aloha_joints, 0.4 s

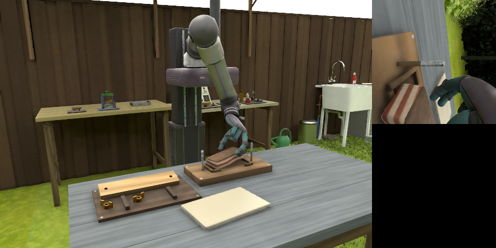R joints 24 87 26 129 17 -91 -74, 382 -32 80, 18 -62 -76, 96 28 0, 71, tips 15 4 124, 24 90 126, 6 90 125, -10 40 66, -22 39 60. Torso joints 890. Base. Camera 1225 -573 397, -90 39 -21, 40 92 -2
[0.410, 1.515, 0.456, 2.254, 0.303, -1.596, -1.291, 0.74, 0.015, 0.004, 0.124, 0.024, 0.090, 0.126, 0.006, 0.090, 0.125, -0.010, 0.040, 0.066, -0.022, 0.039, 0.060, 0.890, 0.000, 0.000, 0.000]

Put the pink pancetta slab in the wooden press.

[0.431, 1.545, 0.396, 2.202, 0.239, -1.563, -1.276, 0.61, 0.015, 0.011, 0.124, 0.024, 0.086, 0.126, 0.006, 0.082, 0.125, -0.009, 0.040, 0.066, -0.021, 0.039, 0.060, 0.887, 0.000, 0.000, 0.000]
